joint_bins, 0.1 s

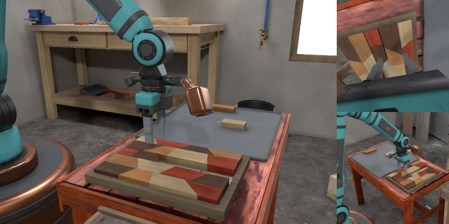R joints -5 10 125 0 45 8, 634 48 635, 0 0 -100, 6 100 0, 55. Camera 939 -603 926, -36 88 -30, 93 38 -1

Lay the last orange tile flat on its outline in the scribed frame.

119 130 124 128 130 137 127
